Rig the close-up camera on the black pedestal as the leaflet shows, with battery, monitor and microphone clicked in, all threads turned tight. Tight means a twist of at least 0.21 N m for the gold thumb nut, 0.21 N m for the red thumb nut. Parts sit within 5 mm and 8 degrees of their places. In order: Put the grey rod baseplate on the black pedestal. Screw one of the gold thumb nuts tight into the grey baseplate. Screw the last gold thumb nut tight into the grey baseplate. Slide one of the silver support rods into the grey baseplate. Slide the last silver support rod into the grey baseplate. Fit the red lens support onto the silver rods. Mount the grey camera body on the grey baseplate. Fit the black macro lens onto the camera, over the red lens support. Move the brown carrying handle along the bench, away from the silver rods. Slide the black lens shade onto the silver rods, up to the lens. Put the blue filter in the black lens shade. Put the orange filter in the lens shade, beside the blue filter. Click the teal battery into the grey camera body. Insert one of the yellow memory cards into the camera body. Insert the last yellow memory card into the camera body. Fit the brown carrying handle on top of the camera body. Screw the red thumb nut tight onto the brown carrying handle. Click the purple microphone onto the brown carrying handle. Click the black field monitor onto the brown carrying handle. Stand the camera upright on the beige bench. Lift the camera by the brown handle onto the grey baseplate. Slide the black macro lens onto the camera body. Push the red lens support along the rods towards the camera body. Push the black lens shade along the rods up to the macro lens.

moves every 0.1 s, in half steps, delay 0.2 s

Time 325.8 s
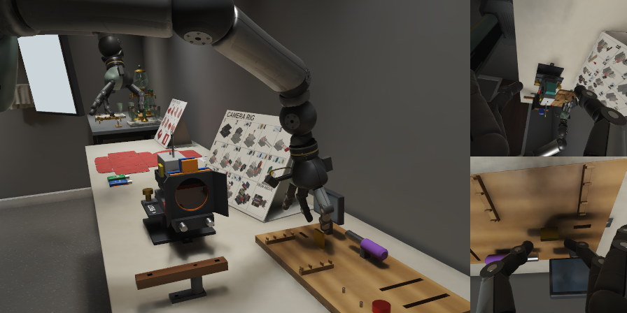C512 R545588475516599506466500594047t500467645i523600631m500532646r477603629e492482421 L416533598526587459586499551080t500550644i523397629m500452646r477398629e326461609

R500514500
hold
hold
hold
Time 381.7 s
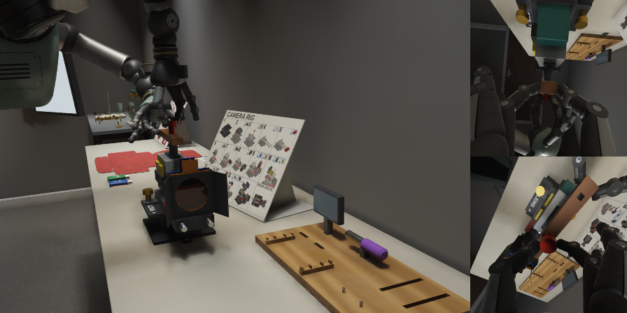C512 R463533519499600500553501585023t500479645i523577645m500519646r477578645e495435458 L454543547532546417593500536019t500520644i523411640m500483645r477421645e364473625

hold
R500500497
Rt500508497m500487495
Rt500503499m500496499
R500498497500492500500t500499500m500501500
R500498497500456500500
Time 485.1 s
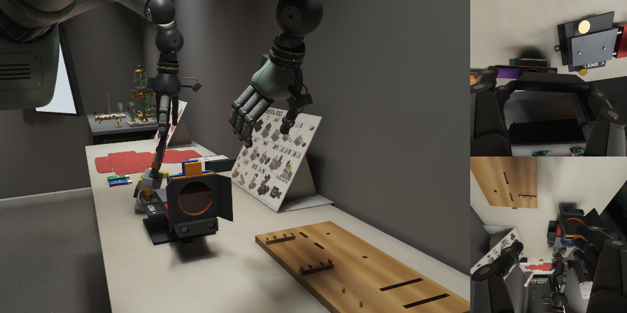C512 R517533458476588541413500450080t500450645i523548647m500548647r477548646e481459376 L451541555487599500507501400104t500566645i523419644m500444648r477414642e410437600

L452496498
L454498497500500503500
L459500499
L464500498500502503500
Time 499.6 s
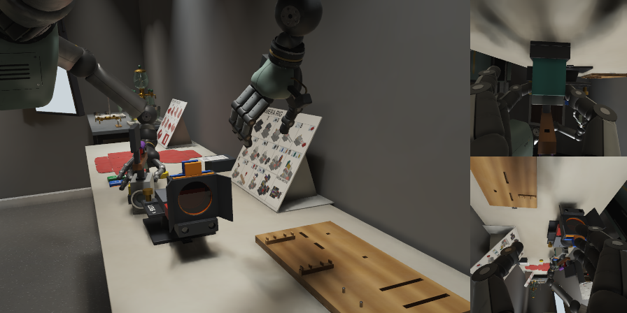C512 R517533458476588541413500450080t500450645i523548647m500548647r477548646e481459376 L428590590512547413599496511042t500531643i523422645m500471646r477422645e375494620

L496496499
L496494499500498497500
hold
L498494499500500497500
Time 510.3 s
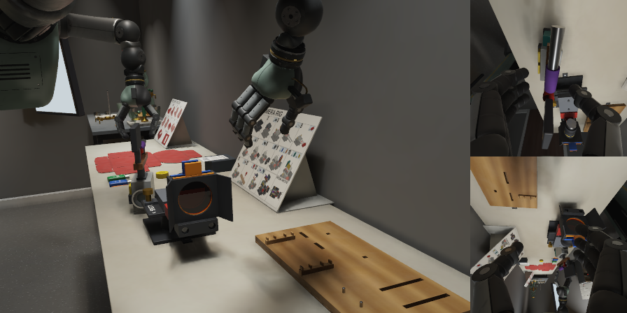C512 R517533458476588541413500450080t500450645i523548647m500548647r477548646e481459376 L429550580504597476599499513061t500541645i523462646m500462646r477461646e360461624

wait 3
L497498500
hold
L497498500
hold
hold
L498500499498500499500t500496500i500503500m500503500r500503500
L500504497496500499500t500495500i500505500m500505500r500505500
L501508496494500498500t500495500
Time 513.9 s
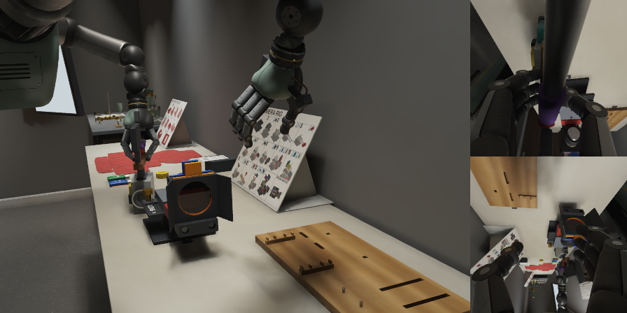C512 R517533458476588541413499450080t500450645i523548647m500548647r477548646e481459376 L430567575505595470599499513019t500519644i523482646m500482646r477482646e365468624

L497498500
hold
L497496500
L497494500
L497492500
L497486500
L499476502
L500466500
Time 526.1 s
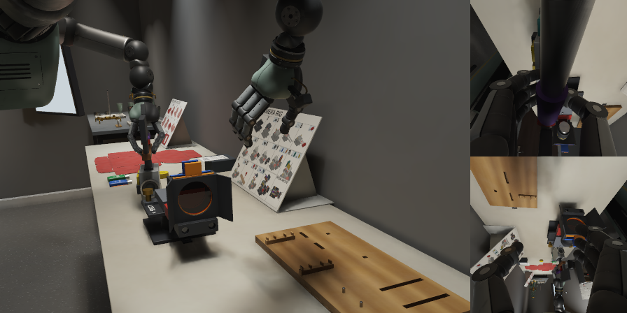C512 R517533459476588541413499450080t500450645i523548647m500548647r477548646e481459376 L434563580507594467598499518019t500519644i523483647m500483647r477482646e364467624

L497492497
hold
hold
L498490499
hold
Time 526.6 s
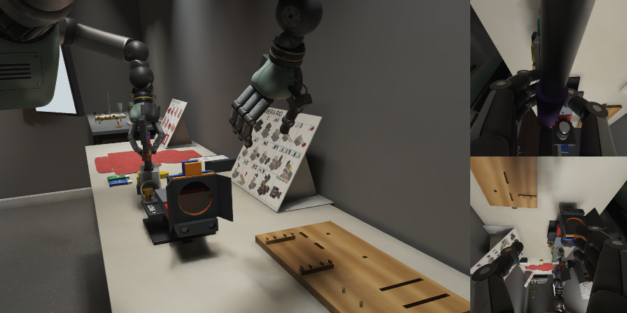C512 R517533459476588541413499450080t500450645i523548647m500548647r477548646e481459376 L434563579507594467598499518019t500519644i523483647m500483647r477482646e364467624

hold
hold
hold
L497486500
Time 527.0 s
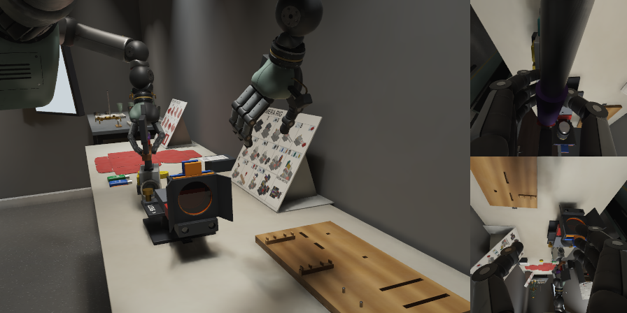C512 R517533459476588541413499450080t500450645i523548647m500548647r477548646e481459376 L434563579507594467598499518019t500519644i523483647m500483647r477482646e364467624

L498480499500498500500
L498472499
L498464499
L500452497500498500500
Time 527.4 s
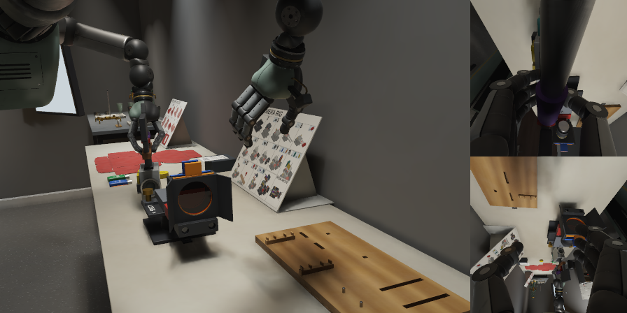C512 R517533459476588541413499450080t500450645i523548647m500548647r477548646e481459376 L434561579507594467598499518019t500519644i523483647m500483647r477482646e364467624

L501444496500496500500e496474499
L502438491t500461476i500524489r500523490e500470497
L505436488500496500500
L507438482500496500500
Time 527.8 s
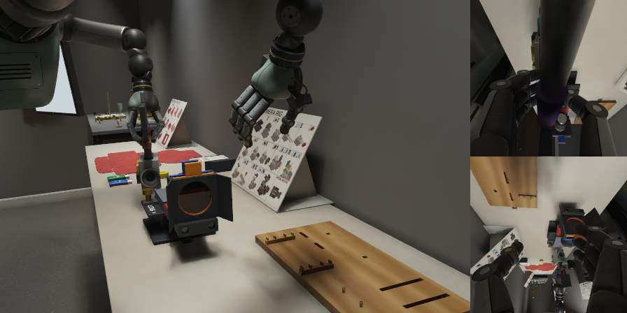C512 R517533459476588541413499450080t500450645i523548647m500548647r477548646e481459376 L435551578508594467598499520019t500519644i523483647m500483647r477482646e362462624

L511444478500496500500
L517450472500494500500
L519454466500492500500
L521460460500494500500
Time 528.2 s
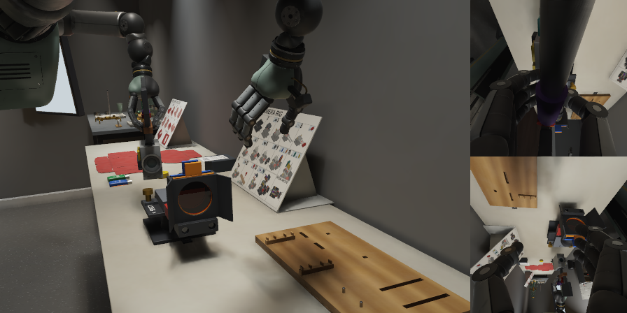C512 R517533459476588541413499450080t500450645i523548647m500548647r477548646e481459376 L438540573509594467597499524019t500519644i523483647m500483647r477482646e365458624

L522466453499494502500
L523474449499494502500
L523480449500494500500e550486488
L523484446e552486487
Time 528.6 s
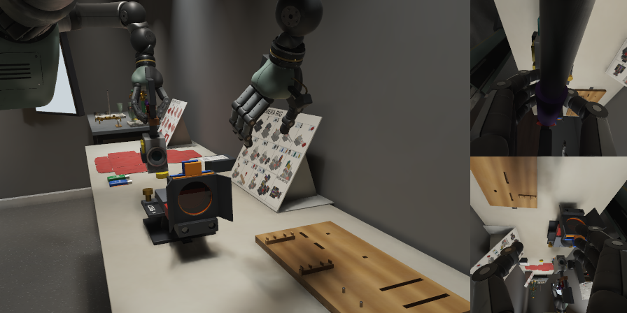C512 R517533458476588541413499450080t500450645i523548647m500548647r477548646e481459376 L445534562509594467596501529019t500519644i523483647m500483647r477482646e373455622

L525488444498496499500e554490484
L523492443498496499500e557494481
L524492442498496499500e558494479
L523492443498496499500e556490475
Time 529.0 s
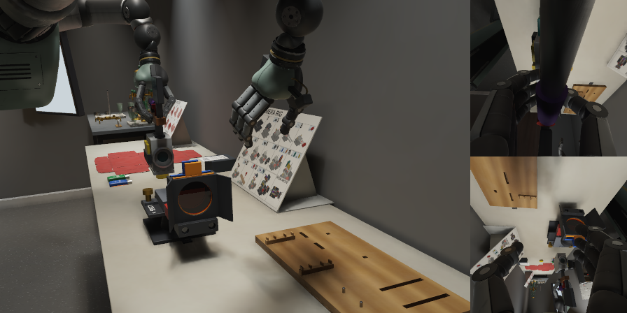C512 R517533458476588541413500450080t500450645i523548647m500548647r477548646e481459376 L450534551510594468595501532019t500519644i523483647m500483647r477482646e385453619

L522492445500496500500e556492475
L521494449500496500500e554498475
L518496452e548500475
L514498462500498497500e538498478
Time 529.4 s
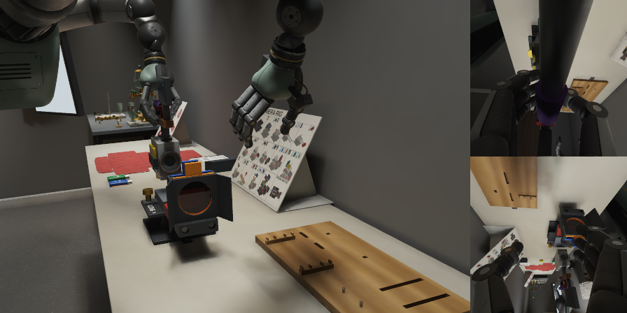C512 R517533458476588541413499450080t500450645i523548647m500548647r477548646e481459376 L456535539511594468594501534019t500519644i523483647m500483647r477482646e397452614

L511498470e530502484
L504500477e524502484
L502500483e519502487
L501498487e514502491
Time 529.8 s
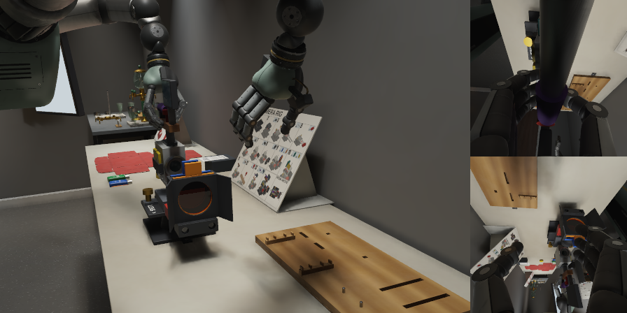C512 R517533458476588541413499450080t500450645i523548647m500548647r477548646e481459376 L459536531512594468594500535019t500519644i523483647m500483647r477482646e405453610

L499498492e509500492
L498496496e505502497
Le503500497
hold
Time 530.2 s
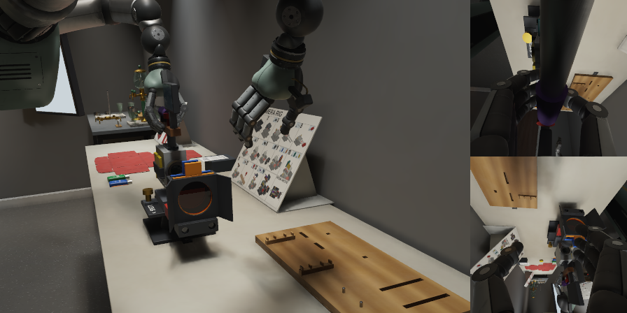C512 R517533458476588541413500450080t500450645i523548647m500548647r477548646e481459376 L460538529512594468594500535019t500519644i523483647m500483647r477482646e407454609

L494492500r500524489
hold
hold
hold
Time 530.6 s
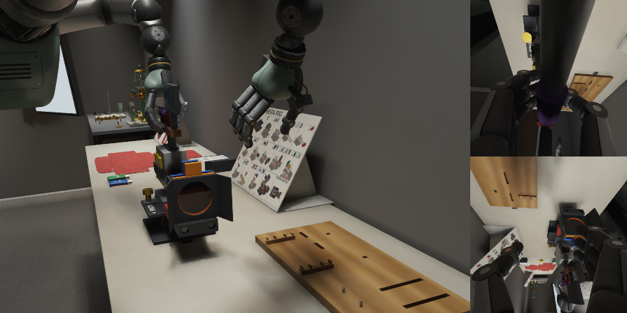C512 R517533458476588541413499450080t500450645i523548647m500548647r477548646e481459376 L460538528512594468594500535019t500519644i523483647m500483647r477482646e407454609

hold
L495490503
hold
hold
hold
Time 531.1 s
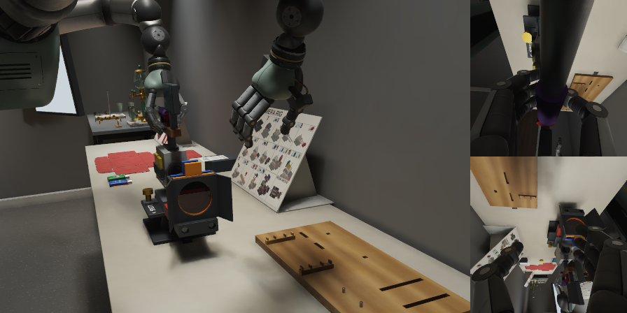C512 R517533458476588541413499450080t500450645i523548647m500548647r477548646e481459376 L460538529512594468594500535019t500519644i523483647m500483647r477482646e407454609

hold
L496490502
hold
L497492500
L498494499499498502500
L500498494
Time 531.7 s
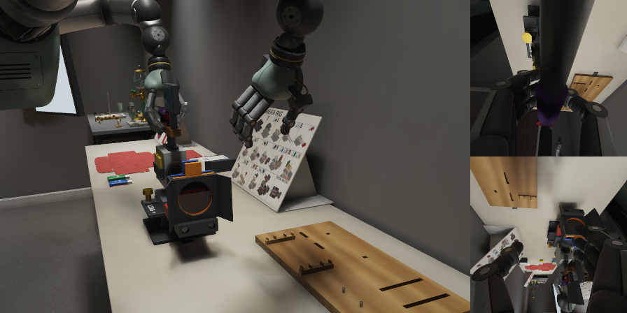C512 R517533458476588541413499450080t500450645i523548647m500548647r477548646e481459376 L460538529512594468594500535019t500519644i523483647m500483647r477482646e407454609

L500498494497500500500
L500498497
L497496500
L496496502
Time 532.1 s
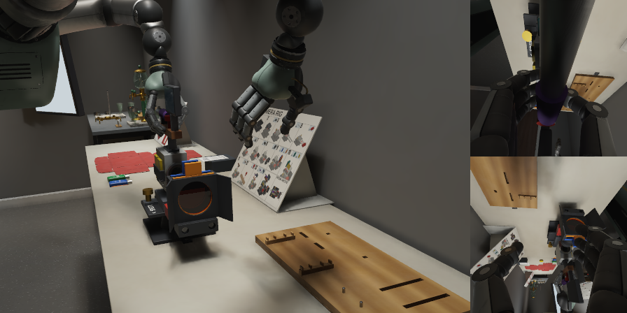C512 R517533458476588541413499450080t500450645i523548647m500548647r477548646e481459376 L461540527511594467593502536019t500519644i523483647m500483647r477482646e408456608

hold
hold
L496490502
hold
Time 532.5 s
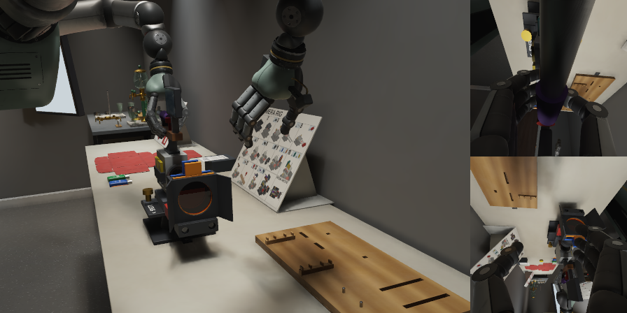C512 R517533458476588541413499450080t500450645i523548647m500548647r477548646e481459376 L461540527511594467593502536019t500519644i523483647m500483647r477482646e409456608

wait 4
Lt500462477i500525488r500524488
L496492502
L496494502
L496494502
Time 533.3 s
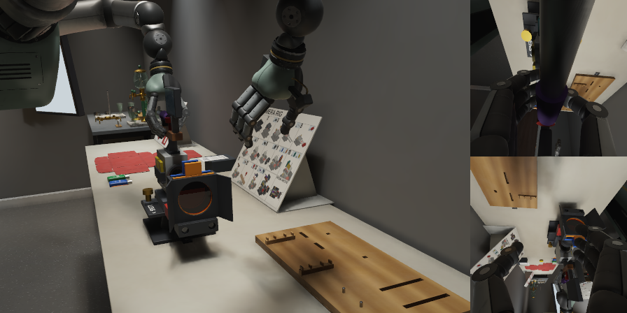C512 R517533458476588541413499450080t500450645i523548647m500548647r477548646e481459376 L461541527511594467593502536019t500520644i523483647m500483647r477483646e409456608

L496494502
L496494502
L496496502e502498494
L496498502e501500498
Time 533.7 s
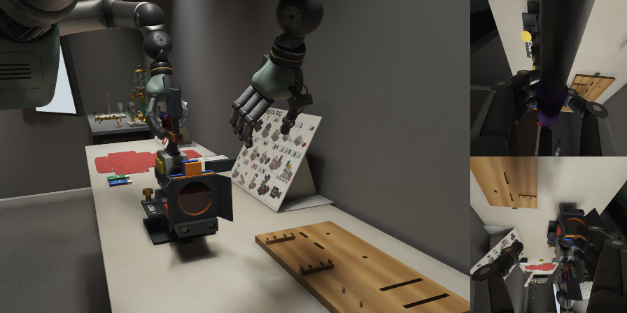C512 R517533458476588541413499450080t500450645i523548647m500548647r477548646e481459376 L461541528511594467593502536019t500520644i523483647m500483647r477483646e409457608

L496498502e500502500
L496498502e500502500
L494498500e501502498
Le503498497
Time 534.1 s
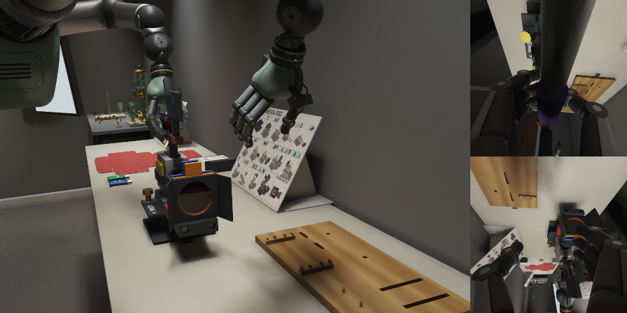C512 R517533458476588541413499450080t500450645i523548647m500548647r477548646e481459376 L461543528511594467593502536019t500520644i523483647m500483647r477483646e409457608

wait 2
L496494502
L496496502
L496498502
L496500502
hold
L496500502
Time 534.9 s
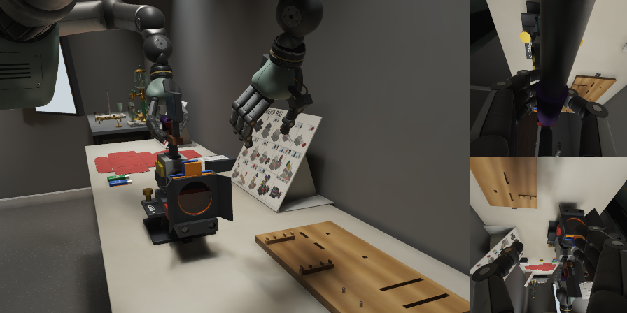C512 R517533458476588541413500450080t500450645i523548647m500548647r477548646e481459376 L461543527511594466593501536019t500519644i523483646m500483647r477483646e409458608

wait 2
R489502509496502502500r500499500
R479506518493502505500t500508500i500496500m500497500r500496500
R464512532488504508500t500501500i500499500m500499500r500498500
R449518549481508513500t500506500i500497500m500497500r500497500
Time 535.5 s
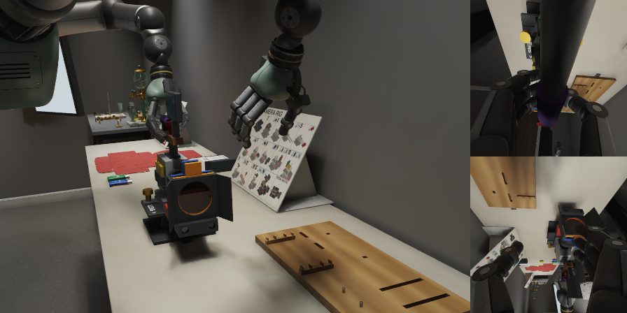C512 R515534460474588539413497451079t500451645i523547647m500548647r477547646e483458377 L461543527511594467593501536019t500519644i523483646m500483647r477483646e409458608

R431526567471512518500t500499500i500501500m500499500r500501500
R416534581467514519500i500501500
R411538587464516519500i500501500r500501500e560476616
R412538582464516517500e554482627
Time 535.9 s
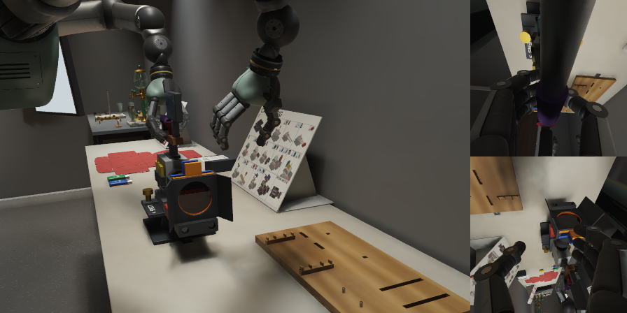C512 R498542475465591521411474463075t500454645i523546647m500546647r477546646e492454392 L461543527511594467593501536019t500519644i523483646m500483647r477483646e409458608

R425534567470512513500
R438532552478510510500
R454528534485508508500
R470524519492504503500
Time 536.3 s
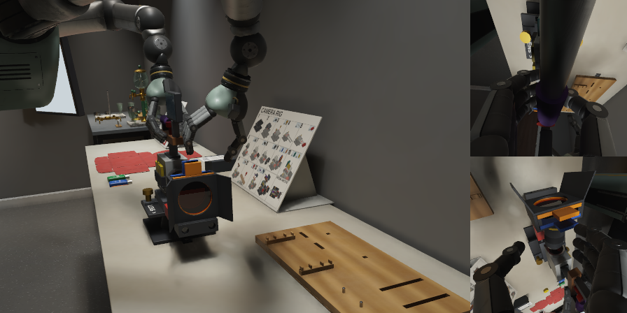C512 R484549488458590505411460477075t500453645i523546647m500546647r477546646e502453416 L461543528511593466593502536019t500519644i523483646m500483647r477483646e409458608

R482520508
R487514502
R493508499
R496504499
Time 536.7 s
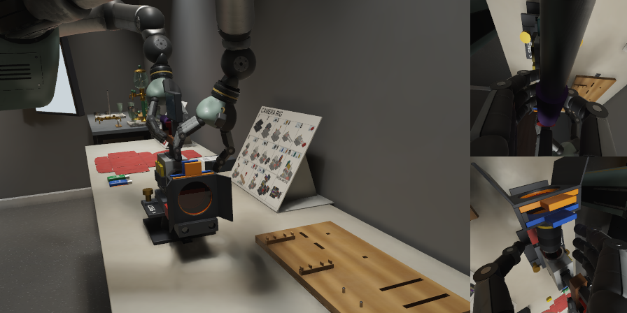C512 R480554490456590503412458480075t500453645i523546647m500546647r477546646e503455421 L461543527511594467593501536019t500519644i523483646m500483647r477483646e409458608

hold
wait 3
R496498502
R495498503
R496498505
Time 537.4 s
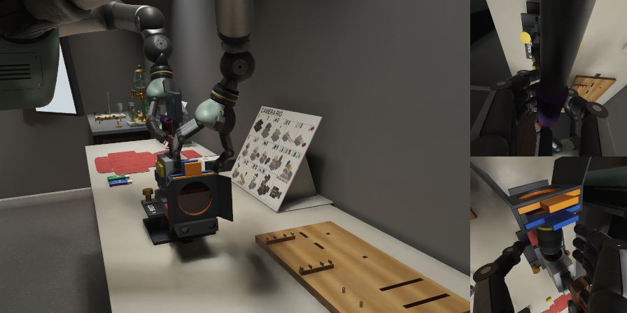C512 R480554490456590503412458480075t500453645i523546647m500546647r477546646e504456421 L461543528511594467593501536019t500519644i523483646m500483647r477483646e409458608

hold
R496498502
hold
Rt500501500i500499500r500499500
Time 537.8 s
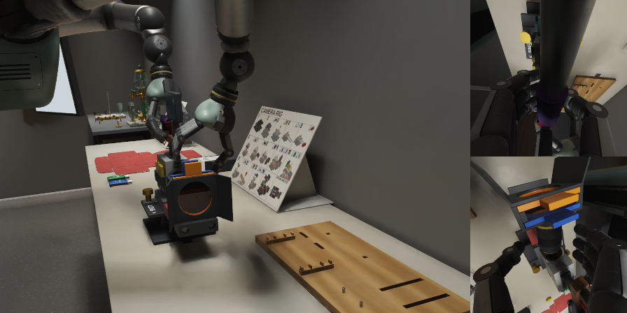C512 R480554491456590503412458480075t500453645i523546647m500546647r477546646e504456422 L461543528511594467593501536019t500519644i523483646m500483647r477483646e409458608

R496500502t500502500
R493504502t500509500i500496500m500496500r500495500
R490512502497500500500t500501500i500498500m500498500r500498500
R486518504
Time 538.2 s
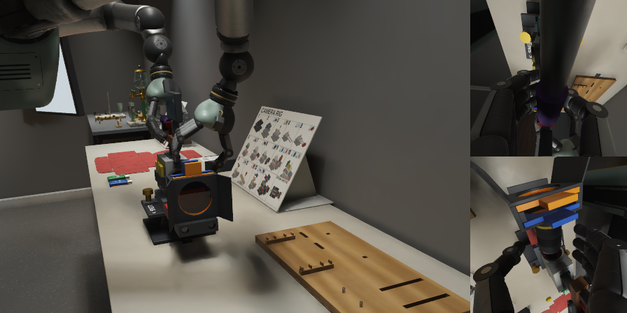C512 R479555491456590503412458480073t500455645i523545647m500545647r477545646e504456422 L461543528511594467593501536019t500519644i523483646m500483647r477483646e409458608

R483524504r500501500
R482526503500502500500
R482528500
R484526500
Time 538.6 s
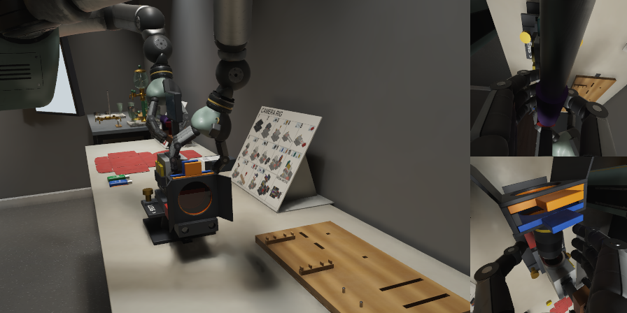C512 R476560492456590502412457481071t500455645i523544647m500544647r477544646e505459424 L461543528511594466593501536019t500519644i523483646m500483647r477483646e409458608

R486524498e503508508 Lt500462478r500524488
R487524497
R489518498
R493510499
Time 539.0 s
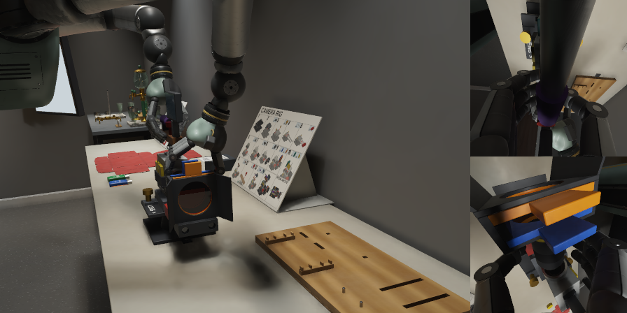C512 R474566491456590502412457481071t500455645i523544647m500544647r477544646e505462425 L461543528511594467593501536019t500520644i523483646m500483647r477483646e409458608

R496504499
hold
R497498500
hold
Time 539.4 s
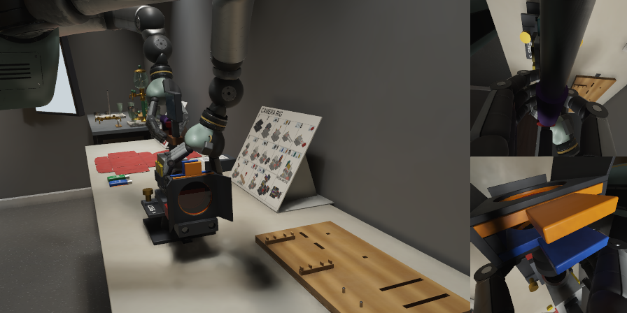C512 R473568491456590502412457481071t500455645i523544647m500544647r477544646e505463425 L461543528511594467593501536019t500520644i523483646m500483647r477483646e409458608

Rt500501500i500499500m500499500r500499500
Rt500505500i500496500m500496500r500495500
Rt500508500i500492500m500492500r500492500
Rt500511500i500489500m500490500r500489500
Rt500512500i500488500m500489500r500489500
Rt500503500i500499500m500498500r500499500
Rt500513497i500495499m500495499r500495499
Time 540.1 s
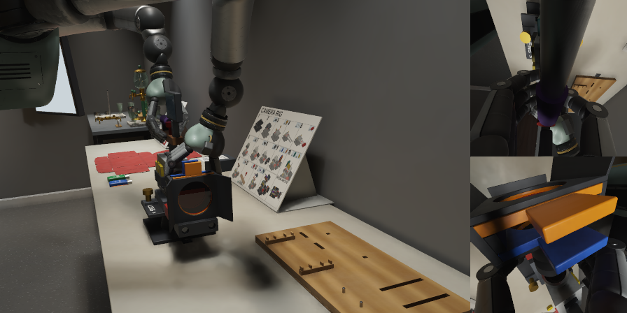C512 R473568491456590502412457481056t500462645i523536647m500536647r477535647e505463425 L461543528511594467593501536019t500520644i523483646m500483647r477483646e409458608

Rt500525493i500489498m500489498r500488498
Rt500532489i500484496m500484496r500483496
Rm500484496
Rt500532489i500481496m500481496r500481496
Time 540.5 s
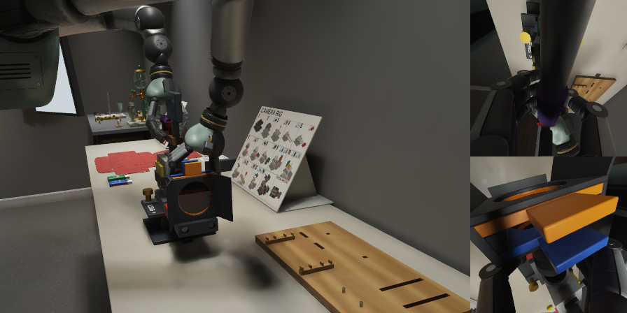C512 R473568491456590502412457481052t500465645i523534647m500534647r477534646e505463425 L461543528511594467593501536019t500520644i523483646m500483647r477483646e409458608

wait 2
R496498502
R496498502500498500500
R496496505
R495496506503496500500
R496496507504492501500
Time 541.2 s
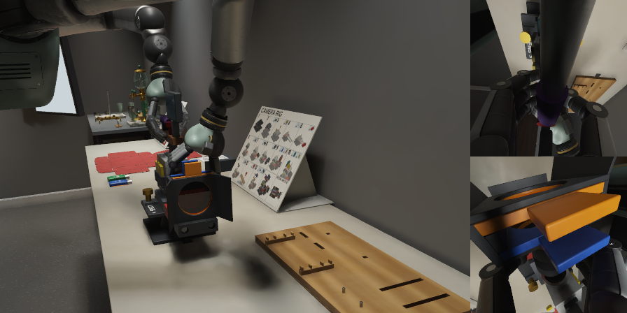C512 R473568491456590502412457480051t500466644i523534646m500534647r477533646e505463426 L461543528511594467593501536019t500520644i523483646m500483647r477483646e409458608

R498496509504490501500
R498496509504490501500
R498496509504492501500
R498498506504494501500
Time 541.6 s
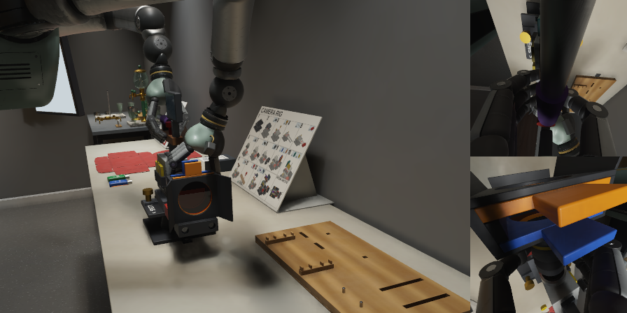C512 R473568493455589502414457473051t500466644i523534646m500534647r477533646e505463428 L461543528511594467593501536019t500520644i523483646m500483647r477483646e409458608

R499498504504496501500
R499496502
hold
hold
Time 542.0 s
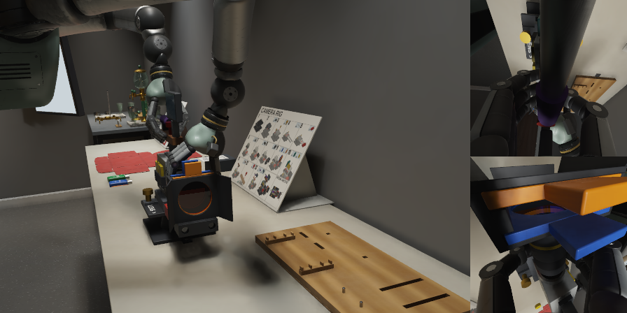C512 R473568494454589502415457469051t500466644i523534646m500534647r477533646e506463428 L461543528511594467593501536019t500520644i523483646m500483647r477483646e409458608

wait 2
R496498502
R496498505502500501500
R496498505503500503500
hold
R497496503503500500500
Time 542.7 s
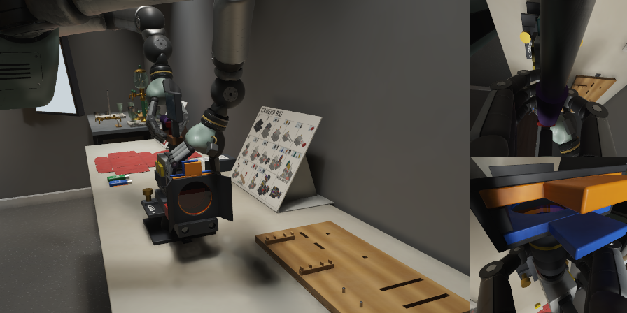C512 R473568494453588503415457469051t500466644i523534646m500534647r477533646e506464428 L461543528511594467593501536019t500520644i523483646m500483647r477483646e409458608

hold
R497498500
hold
hold
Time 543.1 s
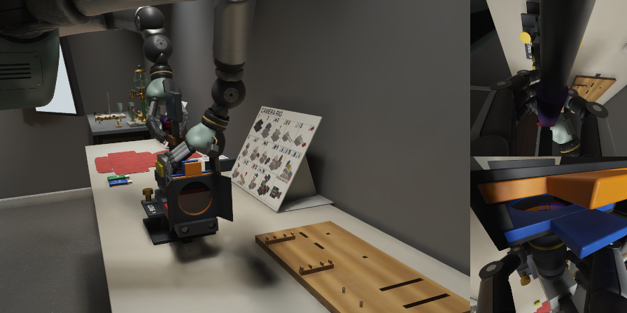C512 R473568495453588504416457468051t500466644i523534646m500534647r477533646e505464427 L461543528511594467593501536019t500520644i523483646m500483647r477483646e409458608

hold
hold
Lt500463479i500526487m500525488
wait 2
R497496503
R496496505
R496496505
R496496505
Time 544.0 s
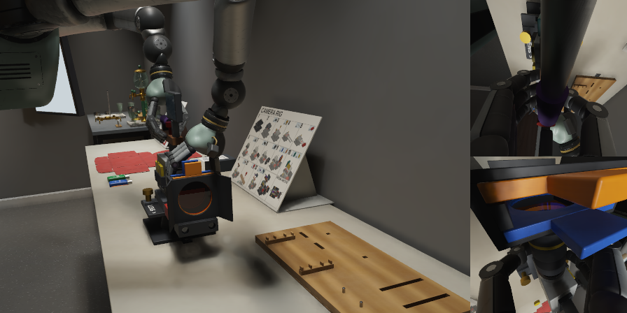C512 R473568495453588504416457468051t500466644i523534646m500534647r477533646e506464428 L461544528511594467593501536019t500520644i523483646m500483646r477483646e409458608

R495496506
R493498508
R494498510
R494496510
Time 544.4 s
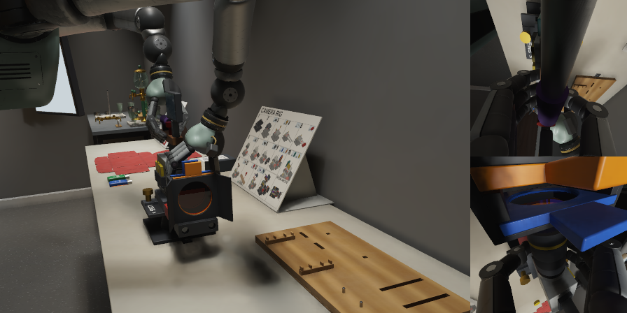C512 R472568496453588504416457468051t500466644i523534646m500534647r477533646e506464429 L461544528512594467593501536019t500520644i523483646m500483646r477483646e409458608

R494496510
R496498507
R497498503
hold
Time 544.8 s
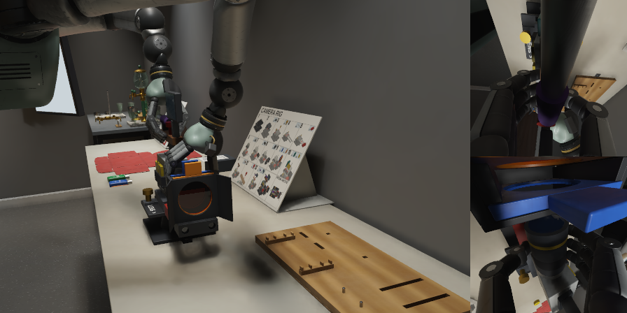C512 R471568498453588504416457468051t500466644i523534646m500534647r477533646e506465430 L461544528512594467593501536019t500520644i523483646m500483646r477483646e409458608

hold
Rt500518496i500490498m500489498r500490498
R497496503t500502500i500499500m500499500r500499500
Rt500499500i500501500m500501500r500501500
hold
Rt500500499i500501500m500501500r500501500
Ri500501500m500501500r500501500
Rt500496500i500504500m500504500r500504500
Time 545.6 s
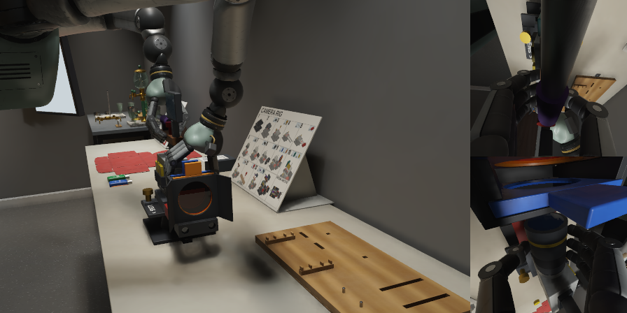C512 R471567499453588505416457468055t500463645i523535647m500536647r477535646e506464431 L461544528512594467593501536019t500520644i523483646m500483646r477483646e409458608

R498498499t500491500i500508500m500508500r500508500
Rt500489501i500509500m500509500r500510500
Rt500492501
R497498500t500496500
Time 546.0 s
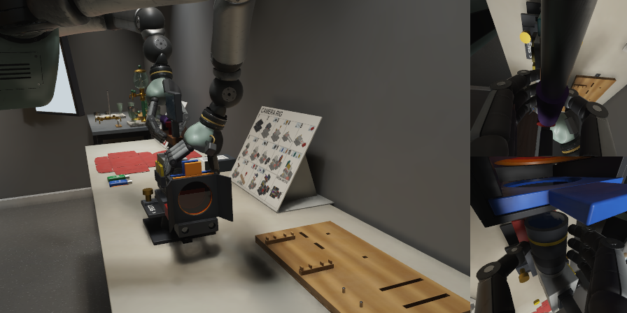C512 R472567499453588505416457468065t500459644i523541647m500541647r477540647e506464430 L461544528512594467593501536019t500520644i523483646m500483646r477483646e409458608

hold
hold
R497498497497502503500
R500498494495502503500
R501500493492502506500
